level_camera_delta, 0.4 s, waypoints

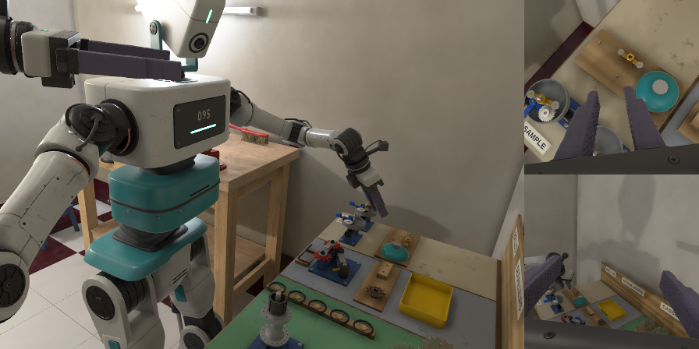R -138 40 542, 94 7 34, 34 6 -94, 128. L 389 462 978, 53 84 13, 23 1 -97, 32. Base. Camera 580, 2 35 94, 100 -6 0

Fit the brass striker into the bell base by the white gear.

R500500500 L580530490499510498508 B500500500
